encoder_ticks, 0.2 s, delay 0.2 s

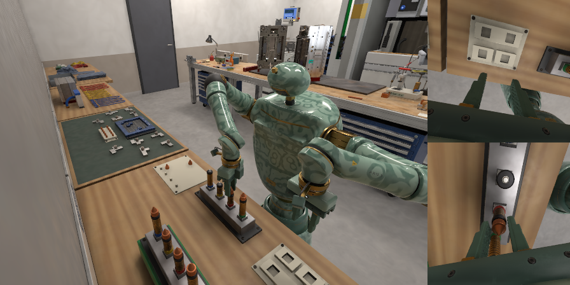R joints 139 -5 -125 91 154 -70 159, 446 47 128, 1 0 -100, -93 -36 -1, 29. L joints 125 69 -94 114 153 -130 94, 424 339 209, 0 -1 -100, 1 -100 1, 40. Torso joints 264. Base. Camera 865 565 700, -49 -73 -48, -82 57 -2
3631,1991,626,3086,3796,1254,3858,29,3475,2838,977,3349,3792,572,3116,40,264,0,0,2048

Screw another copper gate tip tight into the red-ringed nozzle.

3593,2017,671,3088,3749,1211,3717,29,3474,2837,977,3348,3791,573,3116,40,264,0,0,2048
